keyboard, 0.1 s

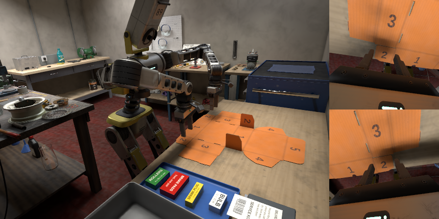R 75 440 822, 6 100 7, -55 9 -83, 57. L 258 439 1096, -4 100 -8, -55 -9 -83, 57. Base. Camera 508, -2 37 93, 100 6 0

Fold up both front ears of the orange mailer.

R> a2 f4 w1 L> a1 f4 w1
